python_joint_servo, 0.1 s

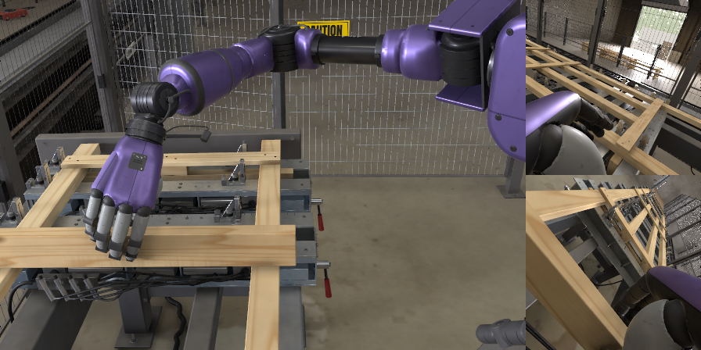R joints 75 78 -72 89 -84 50 134, 806 -725 893, 23 -23 -95, 69 73 -1, 32, tips 27 51 217, 37 109 220, 7 109 219, -22 108 212, -49 106 191. L joints 38 15 -19 123 37 -83 64, 755 51 1042, 9 -77 -64, -100 -9 -4, 168, tips 26 18 216, 37 -182 218, 7 -183 219, -22 -184 213, -49 -181 180. Torso joints 401. Camera 1273 261 1615, -59 -66 -47, -73 68 -4
right.servo_j([1.315, 1.354, -1.257, 1.554, -1.459, 0.864, 2.339])
right.gripper.move(0.032)
right.move_thumb(0.027, 0.051, 0.217)
right.move_index(0.037, 0.109, 0.220)
right.move_middle(0.007, 0.109, 0.219)
right.move_ring(-0.022, 0.108, 0.212)
right.move_little(-0.049, 0.106, 0.191)
left.servo_j([0.663, 0.254, -0.335, 2.141, 0.646, -1.457, 1.120])
left.gripper.move(0.168)
left.move_thumb(0.026, 0.018, 0.216)
left.move_index(0.037, -0.182, 0.218)
left.move_middle(0.007, -0.183, 0.219)
left.move_ring(-0.022, -0.184, 0.213)
left.move_little(-0.049, -0.181, 0.180)
torso.move(0.401)

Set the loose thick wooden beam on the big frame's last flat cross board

right.servo_j([1.339, 1.387, -1.230, 1.571, -1.443, 0.912, 2.335])
right.gripper.move(0.017)
right.move_thumb(0.028, 0.077, 0.210)
right.move_index(0.036, 0.093, 0.214)
right.move_middle(0.008, 0.099, 0.216)
right.move_ring(-0.022, 0.106, 0.211)
right.move_little(-0.049, 0.105, 0.191)
left.servo_j([0.661, 0.255, -0.333, 2.145, 0.647, -1.457, 1.120])
